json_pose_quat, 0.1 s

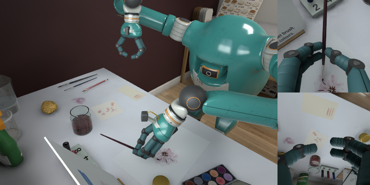R 464 -223 211, 12 5 -99, -42 91 0, 22, tips 0 -20 130, 12 19 130, -12 19 131. L 686 84 62, 47 -37 -80, -62 -78 -1, 1, tips 0 10 145, 12 -9 146, -12 -9 146. Base. Camera 966 380 536, -57 -62 -54, -74 67 1
{"right": {"position": [0.464, -0.223, 0.211], "rotation": [0.065, -0.212, 0.975, 0.012], "gripper": 0.022, "thumb": [0.000, -0.020, 0.130], "index": [0.012, 0.019, 0.130], "middle": [-0.012, 0.019, 0.131]}, "left": {"position": [0.686, 0.084, 0.062], "rotation": [0.100, 0.896, -0.314, 0.296], "gripper": 0.001, "thumb": [0.000, 0.010, 0.145], "index": [0.012, -0.009, 0.146], "middle": [-0.012, -0.009, 0.146]}, "base": [0.000, 0.000, 0.000]}

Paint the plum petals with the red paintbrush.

{"left": {"position": [0.691, 0.086, 0.065], "rotation": [0.100, 0.896, -0.314, 0.297], "gripper": 0.000, "thumb": [0.000, -0.004, 0.139], "index": [0.012, 0.001, 0.142], "middle": [-0.012, 0.003, 0.140]}}
